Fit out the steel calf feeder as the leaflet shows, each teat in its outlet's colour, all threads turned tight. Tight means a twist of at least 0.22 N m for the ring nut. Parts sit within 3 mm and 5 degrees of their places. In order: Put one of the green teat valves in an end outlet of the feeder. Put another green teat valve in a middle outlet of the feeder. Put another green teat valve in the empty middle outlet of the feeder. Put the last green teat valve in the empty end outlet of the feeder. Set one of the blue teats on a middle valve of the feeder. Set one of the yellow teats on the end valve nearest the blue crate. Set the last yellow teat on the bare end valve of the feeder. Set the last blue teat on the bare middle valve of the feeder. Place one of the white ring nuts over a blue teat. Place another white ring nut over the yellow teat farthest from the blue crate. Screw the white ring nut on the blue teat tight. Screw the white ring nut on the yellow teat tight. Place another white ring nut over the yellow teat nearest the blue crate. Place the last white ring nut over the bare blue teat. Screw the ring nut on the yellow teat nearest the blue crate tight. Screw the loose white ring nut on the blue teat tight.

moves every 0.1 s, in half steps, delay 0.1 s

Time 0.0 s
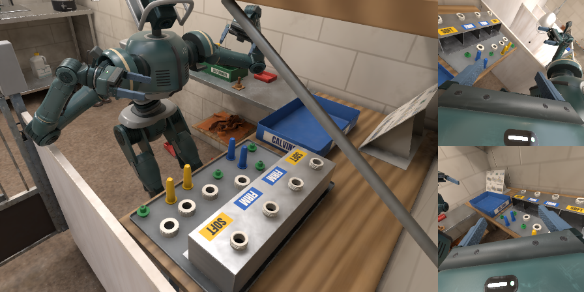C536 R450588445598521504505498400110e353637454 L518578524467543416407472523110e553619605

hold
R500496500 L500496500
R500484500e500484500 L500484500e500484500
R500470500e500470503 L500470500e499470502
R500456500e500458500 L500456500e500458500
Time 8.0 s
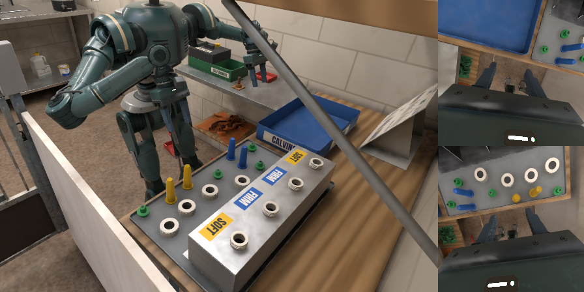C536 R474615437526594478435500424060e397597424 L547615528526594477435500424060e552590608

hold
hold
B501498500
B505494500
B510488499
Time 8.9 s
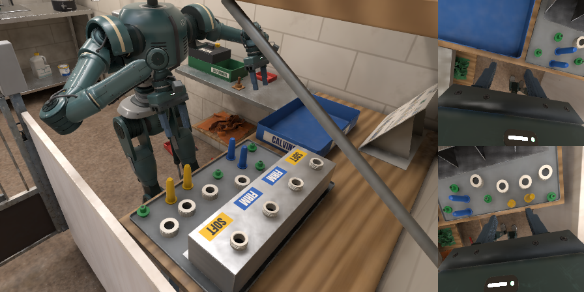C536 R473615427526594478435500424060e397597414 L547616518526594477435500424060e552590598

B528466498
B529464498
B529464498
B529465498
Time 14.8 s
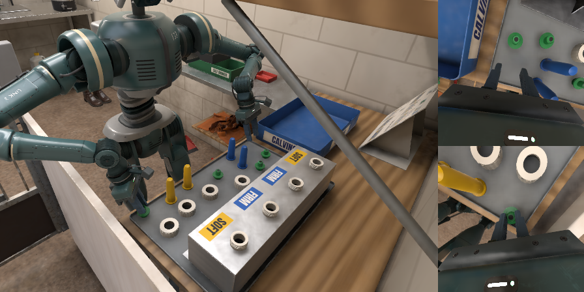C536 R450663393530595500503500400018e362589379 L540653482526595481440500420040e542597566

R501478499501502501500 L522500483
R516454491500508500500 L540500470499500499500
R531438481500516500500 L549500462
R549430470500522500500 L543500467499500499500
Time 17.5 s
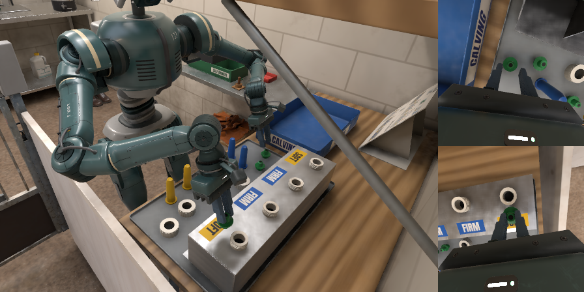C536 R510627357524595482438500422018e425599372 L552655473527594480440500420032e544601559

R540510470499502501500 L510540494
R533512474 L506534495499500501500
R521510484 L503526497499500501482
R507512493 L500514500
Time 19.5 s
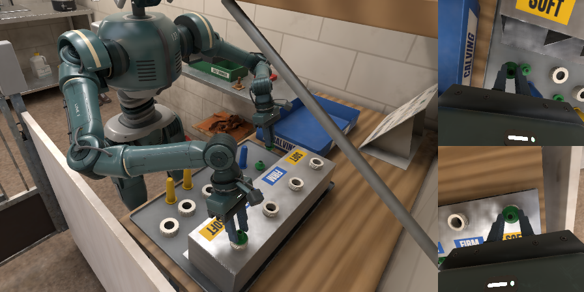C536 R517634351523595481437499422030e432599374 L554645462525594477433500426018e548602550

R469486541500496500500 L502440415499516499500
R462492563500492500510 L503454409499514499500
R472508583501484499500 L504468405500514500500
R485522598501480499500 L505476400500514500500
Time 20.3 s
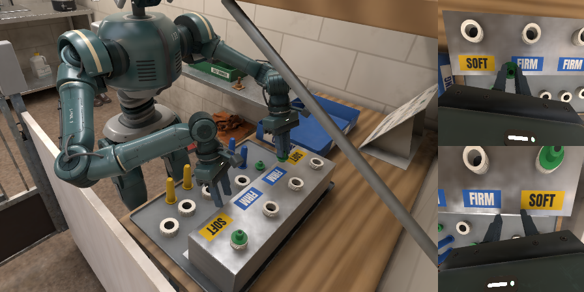C536 R509638383528595486455500411040e423607375 L556629421519594473419500441018e551599510

R492528603501476499500 L503492444499508499500
R494530604500476500500 L503496468
R492530603499478499500 L501498486499502501500
R492528603500478497500
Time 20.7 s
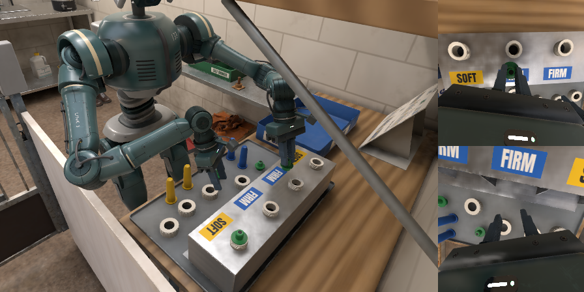C536 R508644405532594490472500404040e425613379 L556627411519594472416500445018e548595499

R492528603500476497500 L500500500
R494526599499476499500
R493526594500478500500
R495522582501482499500
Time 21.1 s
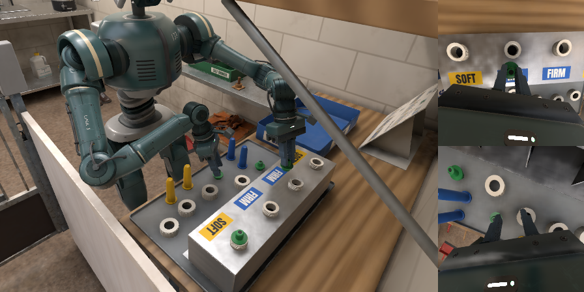C536 R506650427534594495489499401040e429619385 L556627410518594471416499446018e548595498

R495516561501488499500
R496510535500492500500
R498506515500496500500
hold
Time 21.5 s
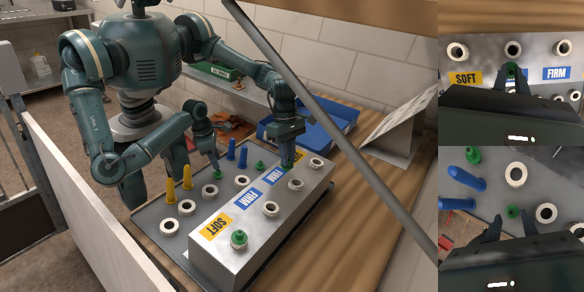C536 R505653439535594498497499400040e433622390 L556627411518594471416499446018e548595498

hold
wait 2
R504512499500500500492 L508502491
R507524499 L514504480
R507534499 L523506466
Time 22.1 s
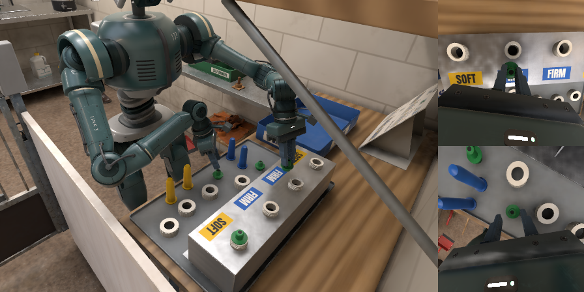C536 R505654439535594499497500400034e432622391 L557627410518594471416499446018e548595498

R506538500 L527508458500500497500
R503534497 L523508466
R501524499501500499483 L514510477
R500516500 L509512489
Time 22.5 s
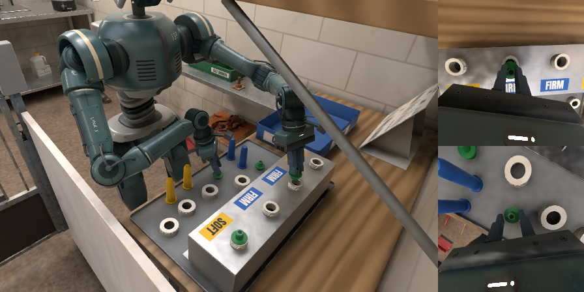C536 R507661438535594499497500400032e431624392 L562629402519594472416500445018e545593491

R500508500 L502514496
R500506500499500501494 L500516500
L500520500
L500522500
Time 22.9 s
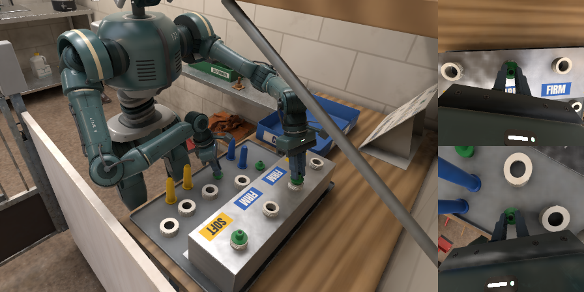C536 R507663439536593499497500400018e430625392 L562632401519594472416500445018e545594490

L500520500
L500512500
L500508500501500501500
hold
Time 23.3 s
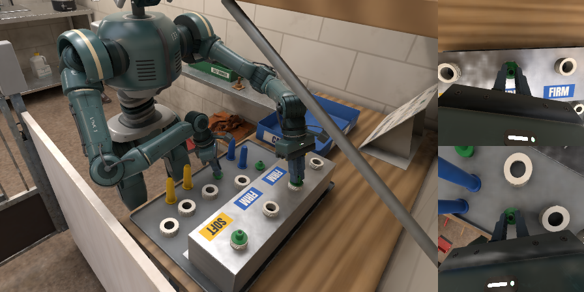C536 R507663439536593499497500400018e430625392 L563634401519594471416500445018e544595490

hold
R500494500 L500506500501500501512
R500480497
R507458486500502500500 L500502500
R510440475500508500500 L500496500
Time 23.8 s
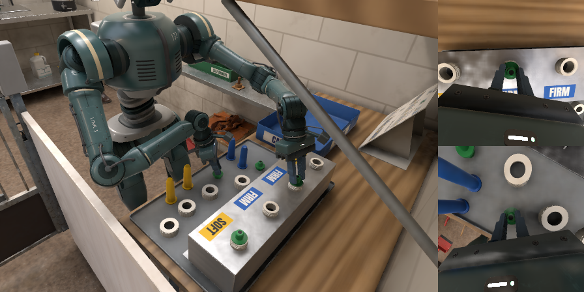C536 R507661438535594499497500400018e431624392 L563635401518594472416500445029e544595490

R517428459500514500500 L500492500
R522420446500516500500 L498490504
R527424436500518500500 L490482516
R528432429500518500500 L481474530
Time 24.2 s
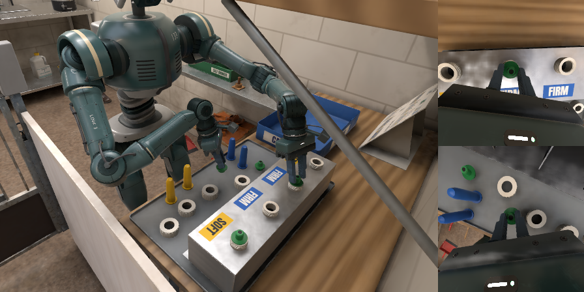C536 R510646430535594496488500401018e435618388 L562634401518594472416500445030e544595490

R532442421500518500500 L471470552500508500500
R535456416500518500500 L465476569500516500510
R537468409500518500500 L468500576500526500500
R538478407499516499500 L476526572500534500500
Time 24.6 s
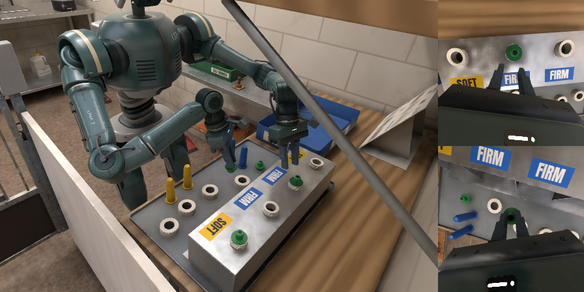C536 R517634414534594492475501403018e438611383 L557628412517594470413500450031e549595500

R538482405499516499500 L482536570500538500500
R538484407499516499500 L482538567501540501500
R535484416499514501500e516478497 L482538567501538501500
R531486427499512501500 L483538568499538501500
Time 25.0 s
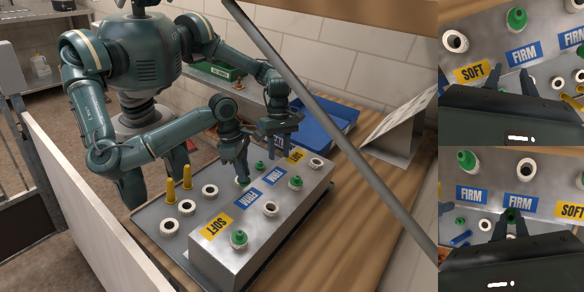C536 R525630393533594488464501407018e439604380 L552634427509594467403501475040e552600518

R522490449499510499500 L483542574499538501500
R513494467 L481548578500536500500
R505498485 L480554577500528500500
L483556568501520501500
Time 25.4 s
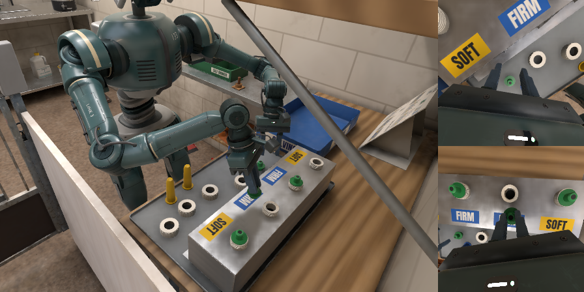C536 R530627382532594485457500410018e442601380 L548643443500594465400501503040e551601536

R500500500500502500500 L488544550501510501500
L494530532
L498516515
hold
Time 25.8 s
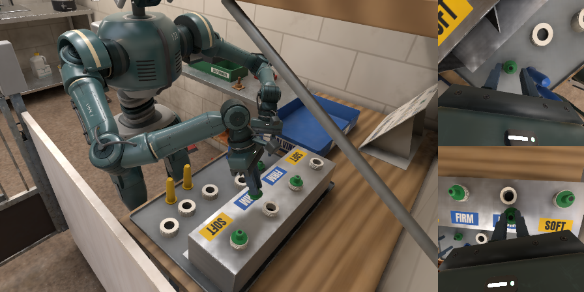C536 R530627381532593485457500410018e442601380 L545653454496594465401500512040e548602548

hold
hold
hold
R510500496 L499512496500500500492
R523502490 L499524493
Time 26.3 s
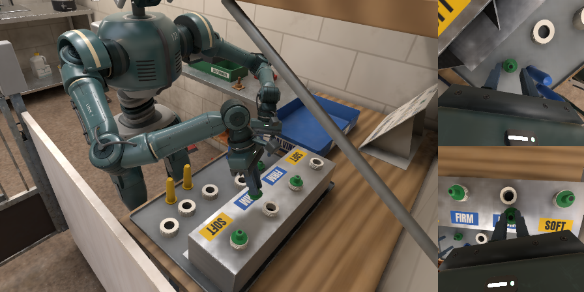C536 R530627381532594485457500410018e442601380 L545654454496594465401500512040e548602548

R538502483 L499534493
R545504479 L500536494
R538506483 L500532497
R525508489 L500526500500500500483
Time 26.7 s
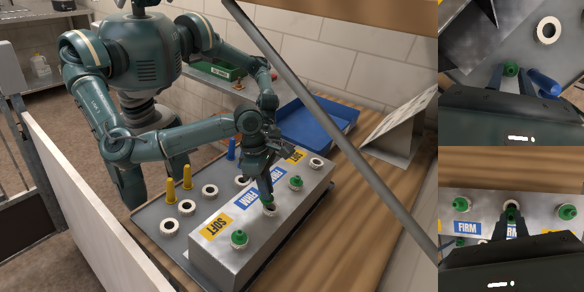C536 R538628377532594485457500410018e448598383 L545661453496594465401500512032e547604547

R513510494 L497516500
R504512499 L500508500
R500518500 L500504500500500500494
R499520499
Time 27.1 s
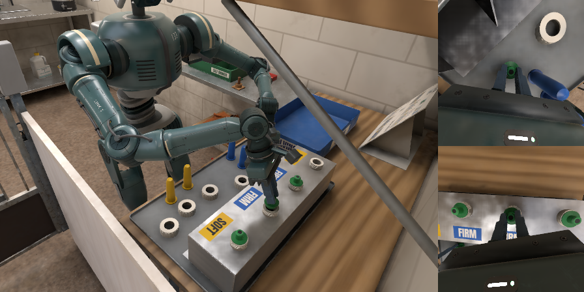C536 R540631376532593485457500410018e450597384 L545663453496594465401500512018e547606547

R499522499
R499526501
R500514500
hold
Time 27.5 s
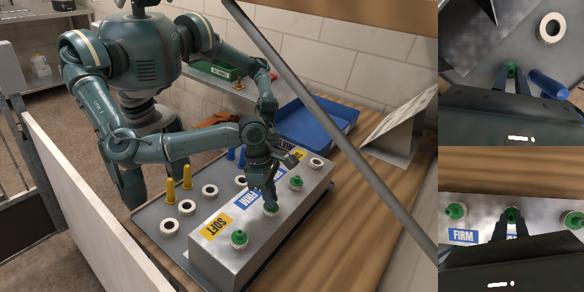C536 R540634376532593485457500410018e449599384 L545663453496594465401500512018e547606547

hold
R500506500500498503512 L500492500
R500504500 L501478499
R500500500500500500500 L510456494500490500500
R500494500 L516440491500480500500
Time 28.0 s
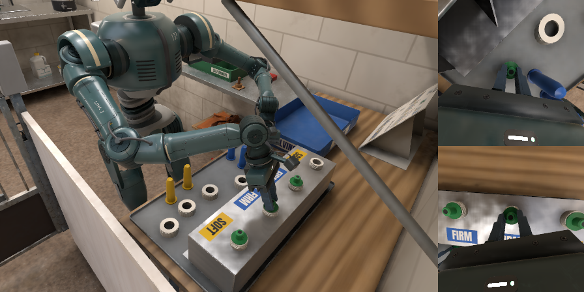C536 R540635376531594485457500410030e450599385 L545661453496594465401500512018e547605547

R499492501 L522432486500472500500
R497492503 L526434485500468500500
R487488506 L528434483500464500500
R474484515 L528436483500464500500
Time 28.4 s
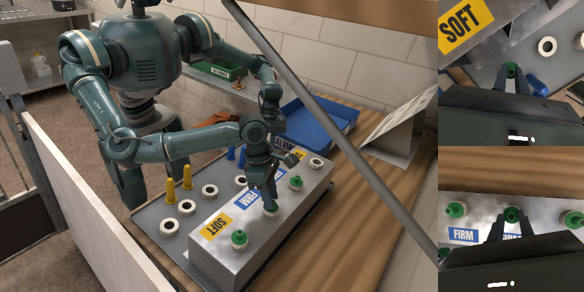C536 R540633376532594485457500410030e449599384 L550648450502594465400500493018e549602544

R461486540500494500500 L529440482500464500500
R455492564500490500520 L532444482500464500500
R462502587500484500500e481530503 L537450478500464500500
R475512602500478500500 L543458476500466500500
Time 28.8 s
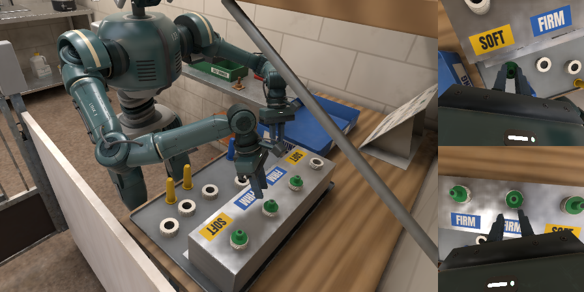C536 R533631384533593486460500408030e444601382 L556635447511594467406500466018e552599538

R483518608501476501500 L547470472501466499500
R483518608501476501500 L553480469501466499500
R481516608501476499500 L557490465499466499500
R481518608501476499500 L557496465499468499500
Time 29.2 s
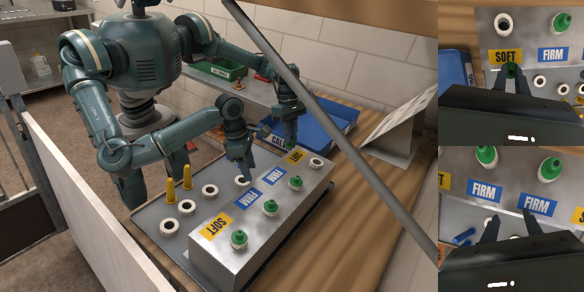C536 R528633407535593491476500403050e443607385 L566628441519594472418500443018e554597528

R481516608500476500500 L546500473500476500500
R482516609500476500500 L529502482500484500500
R482516607500476500500 L515500492
R481518608500476500500
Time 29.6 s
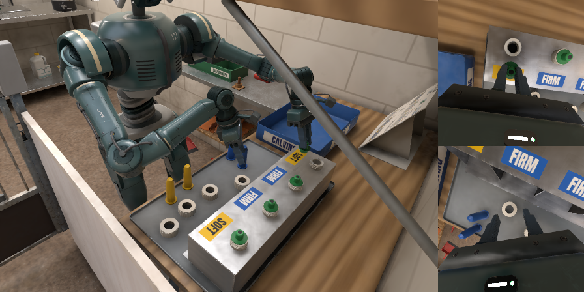C536 R524637430537593497494500400050e447612390 L576627435524594476430500429018e554596519

R481518608500476500500e523522544
R482516607501476499500
R483514598501478499500
R485512585500480500500
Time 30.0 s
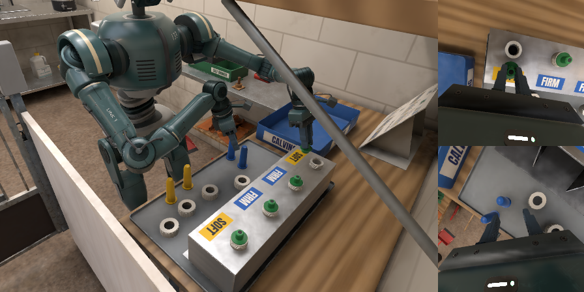C536 R520641453537593504512500401050e452616400 L577627434525594476430500428018e554595519

R489510563500486500500
R493506538501492499500
R496502517
hold
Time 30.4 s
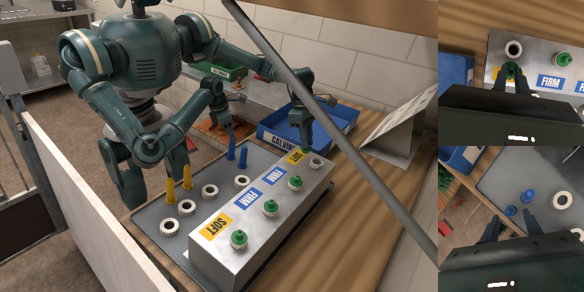C536 R518643467537593508522499403050e456617406 L577627434525594476430500428018e554595519

hold
hold
hold
R503510500499500501492 L508502491
R507520502 L517502483
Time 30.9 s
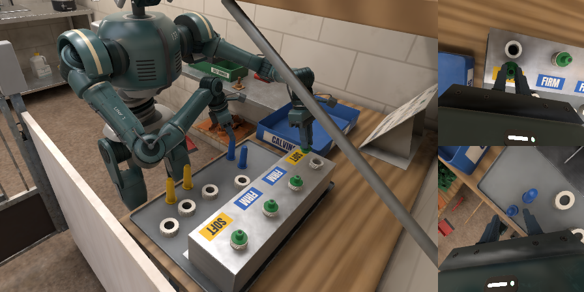C536 R518643468537593508523500403049e456617406 L577627434525594476430500428018e554595519

R510534505501500501500 L530504471500498500500
R510544505 L538504464
R507544502 L530506471
R504540502 L519510483500500497500
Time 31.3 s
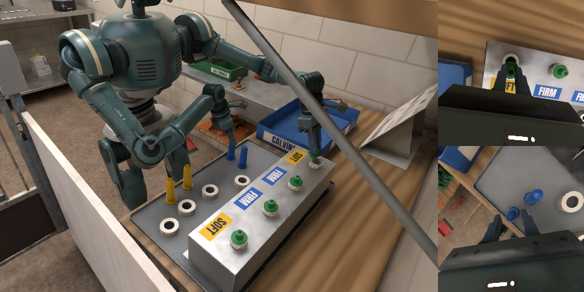C536 R520651469536593509523500403042e455619407 L583628428524594476431500428018e553594513

R501530501 L509512492
R500522500500500500479 L502514496
R500516500 L501518499
R500508500 L500518500
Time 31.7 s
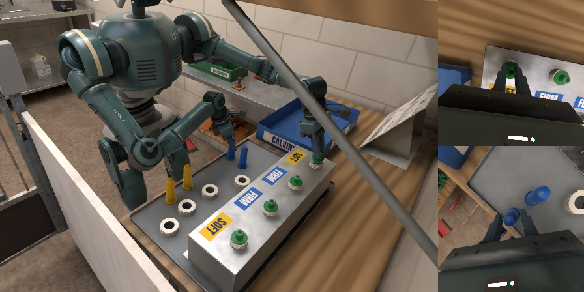C536 R520657469536593508523500403035e453621408 L585631426526594476431501428018e552594510

L499520501
L499520501
hold
L500506500
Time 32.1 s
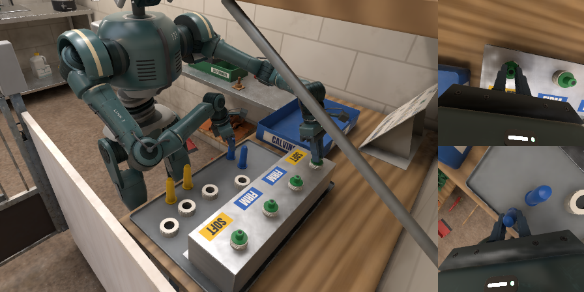C536 R520657469536593509523500403023e453621408 L585634426526594476431501428018e552596510

hold
hold
R501490499
R501474499
R502452490500504500500
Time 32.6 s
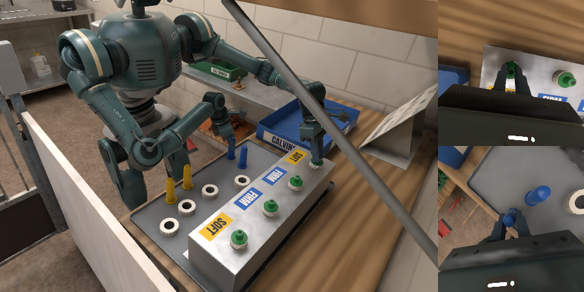C536 R520656469536593509523500403022e453621408 L585634426526594476431500428018e552596510

R503434482500508500500 L500506500500500500512
R503418470500514500500e522464483
R505410461500518500500e527444471 L500504500
R507406457500520500500e531424462 L500502500
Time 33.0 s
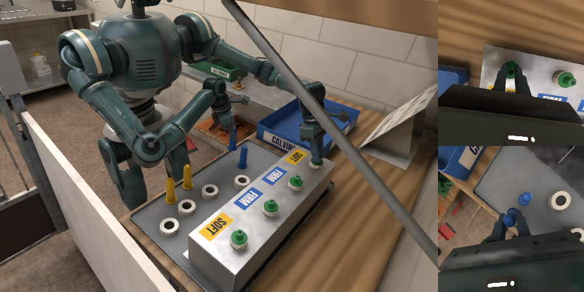C536 R520641464537593506515500401022e456616405 L585634426526594476431500428018e552596511

R506408455500520500500e525416459 L500500500
R506416444499520501500e514422458 L500496500
R507426430499522501500e499428453 L497492503
R510450414500522500500e481444448 L490488509
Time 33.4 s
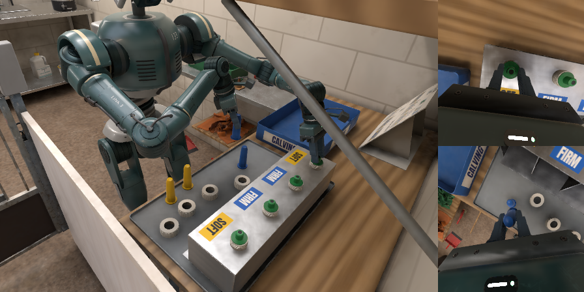C536 R522621453537593500500500400022e461599397 L585634426526594476431500428030e552596510

R512472402500520500500e468464448 L478486517
R512488396500520500500 L452484524500504500500
R513498397500518500500 L430486527500510500520
R512502396500518500500 L410498516501516501500
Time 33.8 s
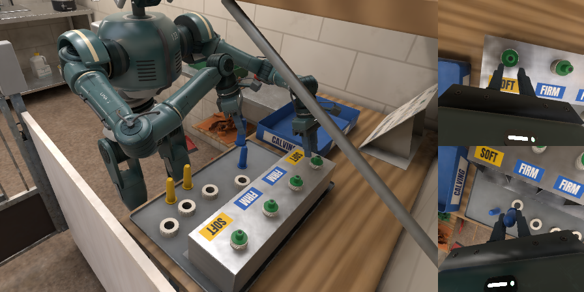C536 R524616432537593494484500401022e455591386 L577631430525593475429500429030e553596515

R512502396500516500500 L398510499501522501500
R512502393500516500500 L394516492501526501500
R512502393499518499500 L391516492500526500500
R512502396499518499500 L393516493500526500500
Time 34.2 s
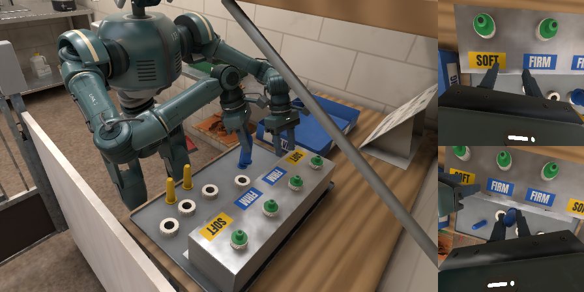C536 R527616409535593490472501404022e447590379 L556633431521594472419500442050e552600518

R512500399499518501500 L393516493501526501500
R512500404500516500500 L394514492501526501500
R510502414499514499500 L393514493500524500500
R506502441499510499500 L393514493500524500500
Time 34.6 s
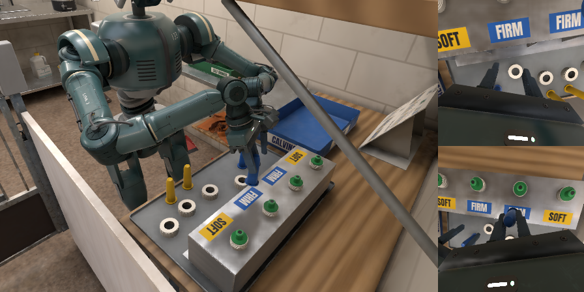C536 R529617388534593486460501408022e442588375 L533636430515594468409501458050e550604515

R504500465500506500500 L393514493500526500500
R502498485 L396516494500526500500
L394516495501524501500
R500500500 L393514493501524501500
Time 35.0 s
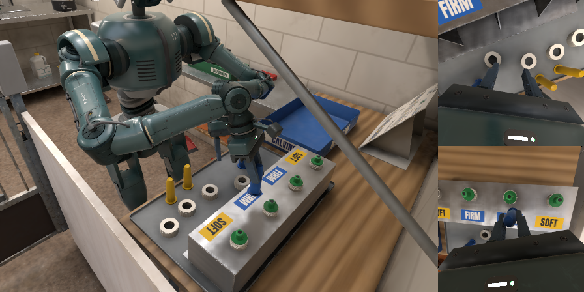C536 R530617381533593485457501410022e441587375 L510639428509594466403501476050e546608508

L394514495500526500500
L401514494500524500500
L414512496499520501500
L439508498499514501500
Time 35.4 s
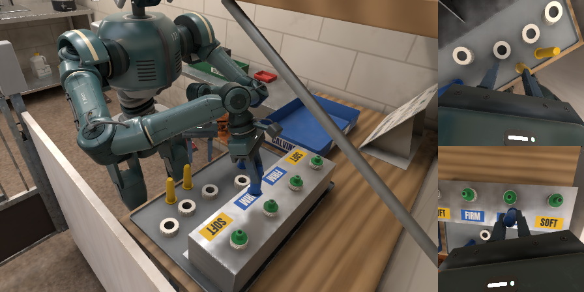C536 R529617381533593485457500410022e441587375 L488642427503594465400501493050e539612497

L462504499500510500500
L483502499
hold
L500500500
